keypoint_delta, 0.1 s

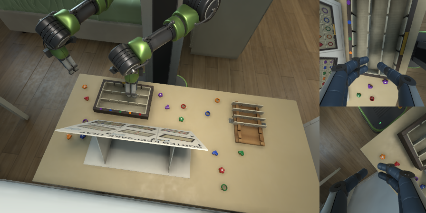R -379 616 521, 0 100 1, 78 0 -63, 22, tips 0 -20 146, 12 19 146, -12 19 146. L -91 644 424, -3 99 -14, 14 14 98, 19, tips 0 19 145, 12 -17 146, -12 -18 146. Base. Camera 730, 3 88 48, 100 -3 0

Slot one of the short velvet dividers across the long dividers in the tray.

R500500499496501503503501497t500501500i500500500m500500500 L496498482501501504500499495t500501500i500498501m500499500 B500500500
